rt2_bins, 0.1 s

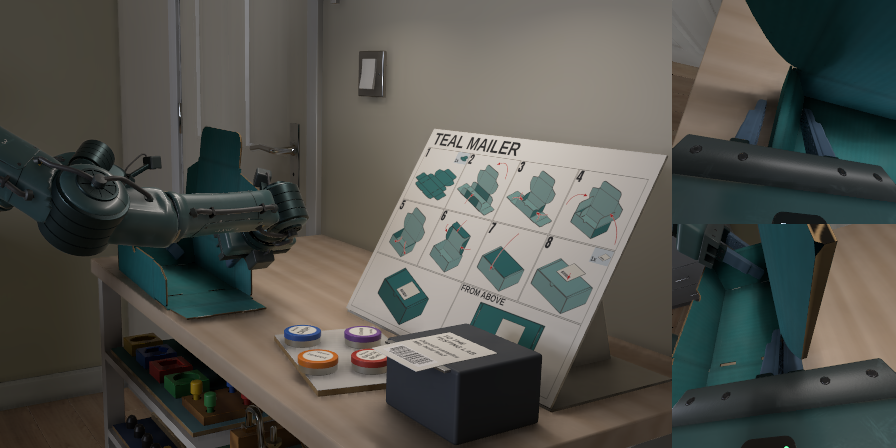R 581 -101 900, 3 85 -52, 100 -3 1, 2. L 547 103 882, 64 0 -77, 0 -100 0, 45. Base. Camera 43 -1301 1204, 51 84 -18, 86 -52 1

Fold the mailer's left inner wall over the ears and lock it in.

0 128 128 128 128 128 128 255 129 129 128 128 126 127 211 128 128 128
